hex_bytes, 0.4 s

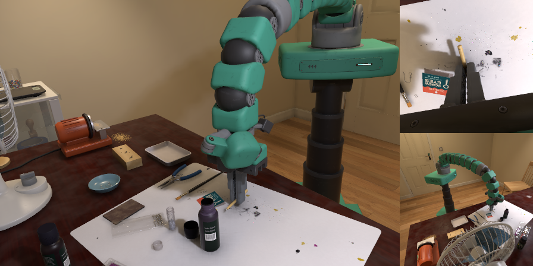R 51 365 544, -1 100 -1, 78 0 -62, 4. Camera 1139, -3 37 93, 100 7 0

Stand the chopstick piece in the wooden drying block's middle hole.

89E86A7E37FF805D4FF1E
